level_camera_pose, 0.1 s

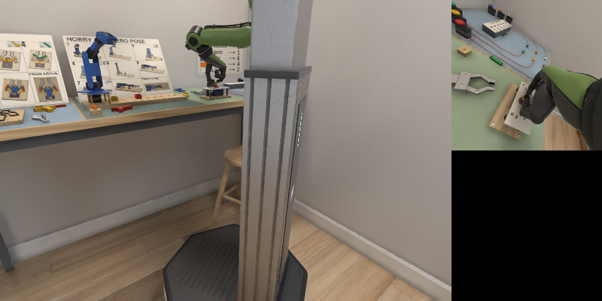R -45 124 1157, -1 100 3, 83 -1 56, 3, tips 18 33 106, 18 60 108, 7 44 66, -10 41 59. Base. Camera 990, 0 37 93, 100 0 0
R489531539499600503583499556003t500500500i500500500m500500500r500500500 B500500500

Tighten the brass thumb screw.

R489531539499600502583500556008t500496501i500503500m500500501
